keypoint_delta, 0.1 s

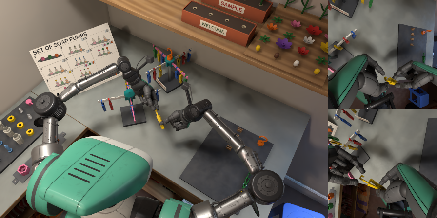R -6 953 605, -86 50 -11, 37 76 54, 2, tips 15 36 124, 16 59 126, 6 45 62, -10 43 56, -22 42 51. L -42 926 663, 38 45 -81, -31 -77 -57, 10, tips 15 -29 124, 15 -65 126, 6 -44 74, -10 -40 66, -22 -39 60. Base. Camera 1181, 0 82 58, 100 0 0

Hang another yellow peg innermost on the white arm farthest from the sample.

R500500500502504503498497498t501511497i502489496m500500500r500500500l500500500 L502503496498495498501502503t500500500i500500500m500500500l500500500 B500500500
